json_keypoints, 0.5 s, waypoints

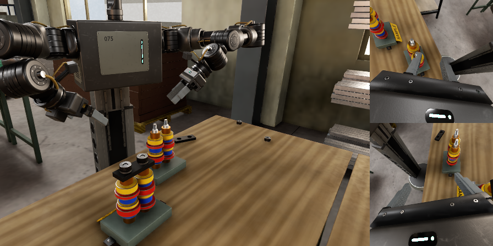R 468 -254 258, -41 62 -67, 84 54 0, 110. L 422 58 258, -19 -72 -67, -97 26 0, 47. Base. Camera 1176 -405 518, -76 52 -37, 56 83 2
{"right": {"points": [516.4, -329.2, 337.6, 413.2, -289.7, 257.5, 522.2, -218.9, 257.5]}, "left": {"points": [445.3, 144.1, 338.0, 389.7, 66.8, 257.7, 454.2, 49.4, 257.5]}, "base": [0.0, 0.0, 0.000]}

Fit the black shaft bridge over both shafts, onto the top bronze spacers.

{"right": {"points": [484.0, -302.6, 330.8, 400.7, -247.3, 250.6, 478.8, -202.6, 250.8]}, "left": {"points": [428.3, 178.1, 332.2, 375.5, 110.3, 242.0, 440.0, 92.9, 242.1]}}
